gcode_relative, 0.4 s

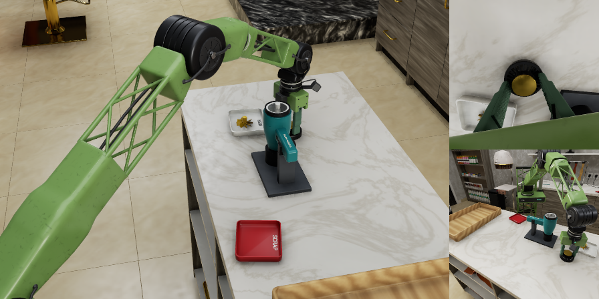R 1083 140 22, 0 0 -100, -20 -98 0, 54. Base. Camera -140 -896 1057, 56 60 -57, 72 -69 -3

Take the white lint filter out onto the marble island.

G91 G1 X-0.5 Y-0.6 Z33.1
